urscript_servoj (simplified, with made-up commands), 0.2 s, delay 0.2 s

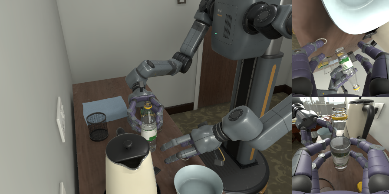R joints 28 -3 -41 86 68 -54 40, 626 313 116, 9 95 -30, 100 -9 0, 51, tips 22 -35 175, 22 35 176, -22 36 176, -22 -37 176. L joints 34 102 -76 107 -15 25 -44, 555 427 54, 55 -48 -68, 83 38 40, 98, tips 22 59 176, 22 -58 177, -22 -59 176, -22 59 176. Torso joints 620. Camera 831 1007 640, -24 -84 -49, -96 29 -3
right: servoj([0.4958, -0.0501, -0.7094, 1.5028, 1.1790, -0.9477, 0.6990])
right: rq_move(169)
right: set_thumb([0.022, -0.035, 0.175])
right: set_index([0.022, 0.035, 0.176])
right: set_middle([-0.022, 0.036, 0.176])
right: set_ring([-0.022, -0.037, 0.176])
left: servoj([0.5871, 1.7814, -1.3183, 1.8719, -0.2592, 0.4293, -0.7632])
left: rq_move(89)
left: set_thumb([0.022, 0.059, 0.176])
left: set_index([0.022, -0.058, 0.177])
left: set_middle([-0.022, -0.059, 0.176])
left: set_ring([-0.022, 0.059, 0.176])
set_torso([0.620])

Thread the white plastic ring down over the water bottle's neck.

right: rq_move(193)
right: set_thumb([0.022, -0.028, 0.174])
right: set_index([0.022, 0.026, 0.173])
right: set_middle([-0.022, 0.025, 0.174])
right: set_ring([-0.022, -0.025, 0.173])
left: servoj([0.5260, 1.8209, -1.2083, 1.8881, -0.3877, 0.4536, -0.6240])
left: rq_move(129)
left: set_thumb([0.022, 0.046, 0.176])
left: set_index([0.022, -0.046, 0.176])
left: set_middle([-0.022, -0.044, 0.173])
left: set_ring([-0.022, 0.043, 0.172])
